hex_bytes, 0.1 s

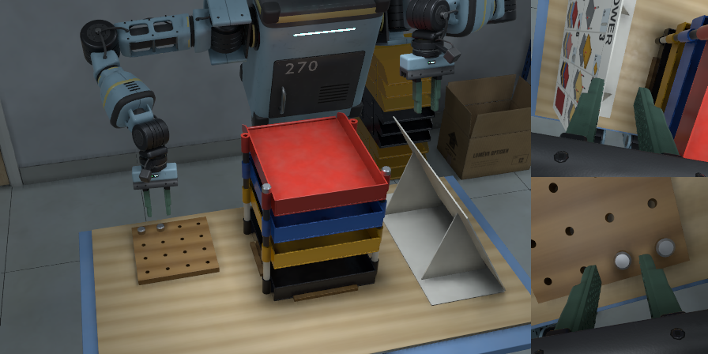R -276 1152 1373, 4 97 -25, -99 0 -15, 37. L 366 822 1349, 7 97 -25, -97 1 -23, 30. Base. Camera 1240, 0 60 80, 100 0 0

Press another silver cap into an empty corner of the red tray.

7F0801840800800800A9D800800800800800800BAC800800800
